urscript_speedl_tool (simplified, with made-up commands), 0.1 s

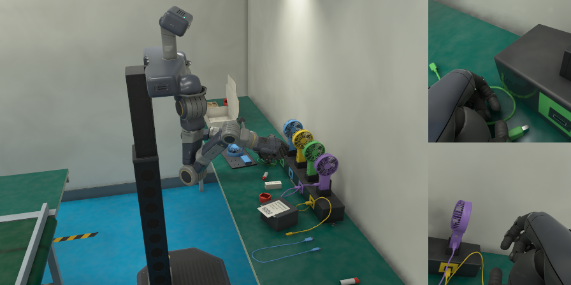R 227 746 1410, 40 88 24, 91 -37 -17, 16, tips 18 25 106, 17 68 107, 7 43 74, -10 40 66, -22 39 60. L 269 1040 1918, 40 91 -9, -23 0 -97, 6, tips 17 -32 106, 18 -62 108, 7 -43 74, -10 -40 66, -21 -39 59. Base. Camera 1051, -2 43 90, 100 4 0

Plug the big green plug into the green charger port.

right: speedl(in_tool([0.000, 0.000, 0.000, 0.00, 0.00, 0.00]), a=5)
right: rq_move(213)
right: set_thumb([0.000, 0.000, 0.000])
right: set_index([0.000, 0.000, 0.000])
right: set_middle([0.000, 0.000, 0.000])
right: set_ring([0.000, 0.000, 0.000])
right: set_little([0.000, 0.000, 0.000])
left: speedl(in_tool([0.000, 0.032, -0.005, 0.00, 0.00, 0.00]), a=5)
left: rq_move(238)
left: set_thumb([0.000, 0.000, 0.000])
left: set_index([0.000, 0.000, 0.000])
left: set_middle([0.000, 0.000, 0.000])
left: set_ring([0.000, 0.000, 0.000])
left: set_little([0.000, 0.000, 0.000])
set_base([0.000, 0.000, 0.00])
